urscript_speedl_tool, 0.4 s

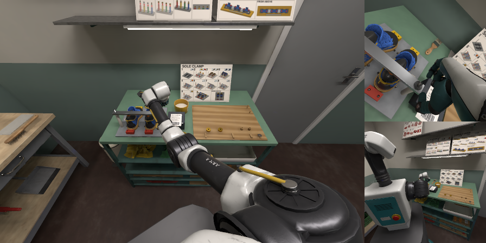R -137 542 641, -5 100 -4, -15 3 99, 22, tips 17 21 107, 16 73 108, 6 43 74, -10 40 63, -21 39 58. Base. Head -30 45. Camera 710, 0 71 71, 100 0 0

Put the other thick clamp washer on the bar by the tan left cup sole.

speedl(in_tool([-0.252, -0.059, 0.006, 0.01, -0.03, 0.47]), a=5)
rq_move(197)
set_thumb([0.000, 0.000, 0.000])
set_index([0.000, 0.000, 0.000])
set_middle([0.000, 0.000, 0.000])
set_ring([0.000, 0.000, 0.004])
set_little([0.000, 0.000, 0.000])
set_base([0.000, 0.000, 0.000])
set_head([0.00, 0.00])
